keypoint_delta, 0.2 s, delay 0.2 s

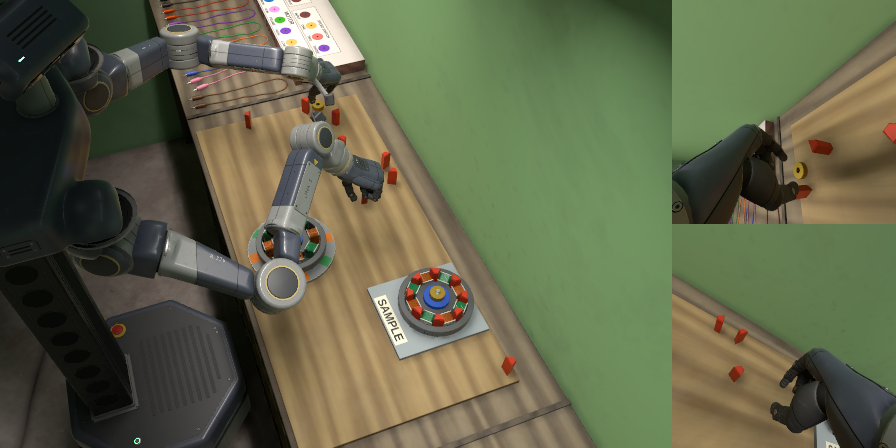R 65 1088 935, -1 100 0, 98 1 18, 12, tips 15 27 124, 15 66 125, 7 43 74, -10 40 66, -21 39 59. L -36 1119 1307, -23 93 27, -76 1 -65, 19, tips 15 -23 125, 15 -71 126, 6 -42 73, -10 -40 65, -21 -39 59. Base. Camera 2011, 0 79 62, 100 0 0

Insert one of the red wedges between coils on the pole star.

R509527576506500509497499488t500500500i500500500m499500499r500500500l500500500 L435490558560515433545515436t500501500i500500500m500499501r500499501l500500500 B500500500
